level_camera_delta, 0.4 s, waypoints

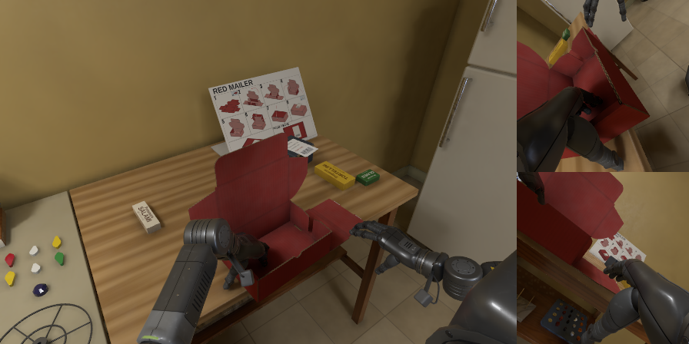R 277 653 564, -43 76 49, -49 -65 58, 96, tips 15 -13 123, 21 107 123, 4 107 125, -13 108 121, -28 104 102. L -41 638 488, -14 99 8, -76 -6 -65, 96, tips 15 10 124, 20 -104 125, 3 -106 124, -13 -96 121, -28 -96 106. Base. Camera 1496, -1 57 82, 100 2 0

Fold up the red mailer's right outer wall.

R503564502523500518500t500500500i500499501m500500500r500500500l500501500 L499513496495500504489t500498501i501502501m501506502r500500500l500500500 B500500500
